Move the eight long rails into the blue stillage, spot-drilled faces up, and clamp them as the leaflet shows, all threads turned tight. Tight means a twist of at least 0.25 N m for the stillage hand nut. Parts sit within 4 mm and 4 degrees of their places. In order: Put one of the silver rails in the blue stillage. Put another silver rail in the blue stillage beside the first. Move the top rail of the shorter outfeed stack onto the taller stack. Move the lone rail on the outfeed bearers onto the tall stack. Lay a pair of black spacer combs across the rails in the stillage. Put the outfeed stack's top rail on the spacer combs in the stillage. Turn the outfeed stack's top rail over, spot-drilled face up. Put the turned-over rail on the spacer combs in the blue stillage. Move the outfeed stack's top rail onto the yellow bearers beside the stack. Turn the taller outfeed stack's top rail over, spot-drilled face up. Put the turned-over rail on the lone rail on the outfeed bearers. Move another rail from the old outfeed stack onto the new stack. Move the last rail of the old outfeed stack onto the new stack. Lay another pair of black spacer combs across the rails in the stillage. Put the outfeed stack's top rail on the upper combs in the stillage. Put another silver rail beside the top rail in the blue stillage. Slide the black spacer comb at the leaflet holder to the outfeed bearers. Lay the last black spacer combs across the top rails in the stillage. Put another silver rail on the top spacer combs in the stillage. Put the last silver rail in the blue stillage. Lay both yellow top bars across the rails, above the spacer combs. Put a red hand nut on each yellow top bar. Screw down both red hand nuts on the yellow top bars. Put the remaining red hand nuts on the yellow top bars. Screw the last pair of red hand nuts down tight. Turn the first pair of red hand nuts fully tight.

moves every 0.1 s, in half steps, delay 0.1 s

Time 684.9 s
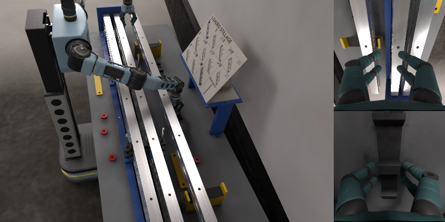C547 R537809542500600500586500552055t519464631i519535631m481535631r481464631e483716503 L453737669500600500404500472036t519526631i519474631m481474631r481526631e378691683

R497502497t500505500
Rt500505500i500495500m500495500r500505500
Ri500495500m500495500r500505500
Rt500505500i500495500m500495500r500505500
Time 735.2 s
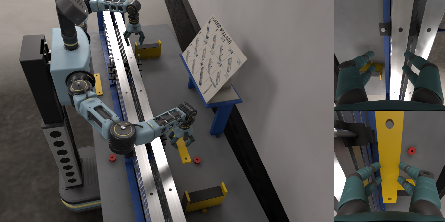C547 R542751442501600500596499528033t519476630i519526631m481525631r481476631e481689395 L469736613500600500404500471062t519539631i519461631m481461631r481539631e394691627

R487388514
R490426509
R495462504501500502500
R496484501
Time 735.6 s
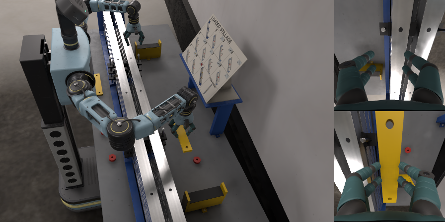C547 R540737444500600500596500529033t519476630i519526631m481525631r481476631e481686395 L469736613500600500404500471062t519539631i519461631m481461631r481539631e394691627

hold
hold
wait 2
B499500500
B492500500
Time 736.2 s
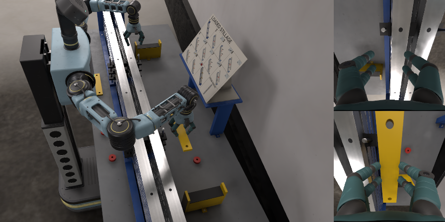C547 R540736444500600500596500529033t519476630i519526631m481525631r481476631e481685395 L469736613500600500404500471062t519539631i519461631m481461631r481539631e394691627

B478500500
R493494498 B462500500
B450500500
B443500500
